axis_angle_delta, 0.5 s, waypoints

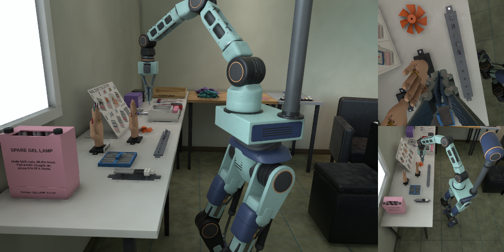R 305 -498 1015, 0 -1 -100, -94 34 0, 0. Base. Camera 544 894 1255, -30 -91 -27, -95 31 1

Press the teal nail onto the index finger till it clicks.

position: 7.6 2.5 6.5; rotation: 1.00 -0.01 0.01 0.5; gripper: 0.0
base: 0.0 0.0 0.0
